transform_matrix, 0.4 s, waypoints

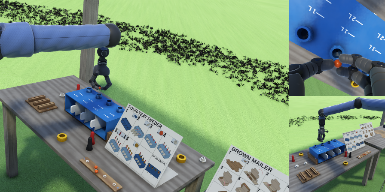R 938 -336 211, 1 0 -100, -2 100 0, 5, tips 0 -17 158, 15 13 160, -15 9 160. Base. Camera -798 -1081 1093, 88 22 -43, 31 -94 14
matrix: -1.000 -0.016 0.007 0.938 -0.016 1.000 0.000 -0.336 -0.007 0.000 -1.000 0.211; gripper: 0.005; thumb: 0.000 -0.017 0.158; index: 0.015 0.013 0.160; middle: -0.015 0.009 0.160
base: 0.000 0.000 0.000

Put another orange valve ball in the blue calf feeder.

matrix: -1.000 -0.016 0.006 0.931 -0.016 1.000 0.000 -0.338 -0.006 0.000 -1.000 0.188; gripper: 0.000; thumb: 0.000 -0.014 0.157; index: 0.015 0.009 0.158; middle: -0.015 0.008 0.159
